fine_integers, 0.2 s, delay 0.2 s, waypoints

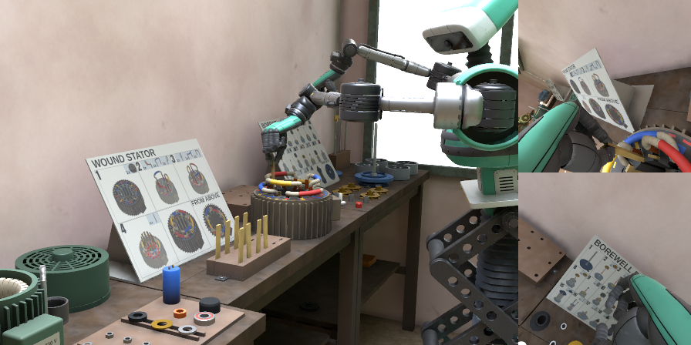R 501 -473 1064, -12 3 -99, 96 -26 -12, 12, tips 18 28 107, 17 67 107, 7 43 74, -10 40 65, -22 39 59. L 589 -18 952, 0 25 -97, -80 -58 -15, 0, tips 15 -38 124, 17 -53 126, 6 -44 69, -10 -41 61, -22 -40 55. Base. Camera 260 1711 1250, 21 -96 -18, -98 -21 1
50102,-47331,106443,-24181,-18443,1169,1188,1757,2806,10664,1732,6674,10729,663,4315,7372,-957,4018,6549,-2153,3919,5918,58921,-1760,95206,-26030,13089,1567,0,1505,-3830,12440,1652,-5326,12593,642,-4385,6882,-972,-4110,6130,-2173,-4034,5545,0,0,0

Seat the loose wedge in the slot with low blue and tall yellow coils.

50145,-47381,106417,-24259,-18441,1322,1294,1710,2771,10669,1720,6663,10730,664,4323,7363,-958,4020,6532,-2132,3921,5886,58921,-1760,92806,-26029,13088,1576,0,1568,-4330,12328,1736,-4785,12424,639,-4385,6870,-978,-4129,6131,-2149,-4034,5535,-2,-16,10
